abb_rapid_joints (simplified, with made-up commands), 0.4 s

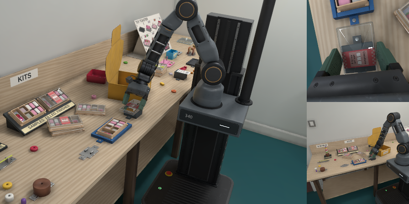R joints 74 25 135 79 33 35, 252 -309 56, 57 -4 -82, -5 -100 1, 76. Torso joints 462. Base. Camera 1516 235 747, -85 -30 -43, -38 92 11
MoveAbsJ [74.4,24.8,135.0,78.9,33.4,35.1], v10, fine, tool0;
g_MoveTo 75.5;
Set_torso [461.5];
Set_base [0.0,0.0,0.0];

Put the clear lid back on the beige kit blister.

MoveAbsJ [65.6,22.9,131.3,77.3,31.2,46.6], v150, fine, tool0;
g_MoveTo 73.2;
Set_base [0.1,0.0,0.0];
